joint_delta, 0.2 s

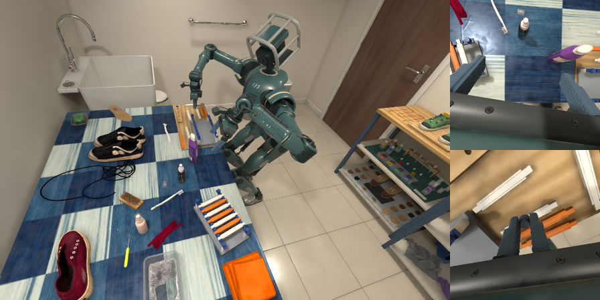R joints 104 52 -110 117 -87 78 -99, 405 -210 816, 0 0 -100, -32 -95 0, 16. L joints 94 83 -63 117 92 -90 24, 428 369 1015, 50 -8 -86, -18 -98 -1, 110. Torso joints 267. Base. Camera 622 1001 1594, -27 -67 -69, -96 28 10

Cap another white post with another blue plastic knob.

R526469518531533520696484 B500500500
